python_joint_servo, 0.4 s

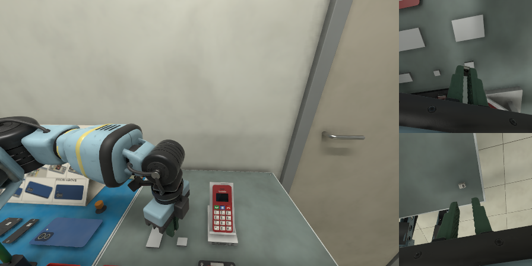R joints 146 58 -101 133 104 -88 55, 383 -231 90, 0 0 -100, 33 -94 0, 22. L joints 144 47 -104 125 -78 84 -18, 421 188 73, 0 1 -100, 100 -7 0, 8. Torso joints 300. Base. Head 22 22. Camera 232 35 437, 86 35 -38, 37 -93 0
right.servo_j([2.545, 1.009, -1.763, 2.325, 1.813, -1.532, 0.953])
right.gripper.move(0.022)
left.servo_j([2.510, 0.820, -1.808, 2.181, -1.366, 1.461, -0.318])
left.gripper.move(0.008)
torso.move(0.300)
base.move(0.000, 0.000, 0.000)
head.move(0.383, 0.385)

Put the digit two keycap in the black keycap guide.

right.servo_j([2.540, 1.010, -1.767, 2.326, 1.806, -1.528, 0.953])
left.servo_j([2.519, 0.628, -1.804, 2.256, -1.352, 1.375, 0.134])
left.gripper.move(0.006)
torso.move(0.303)
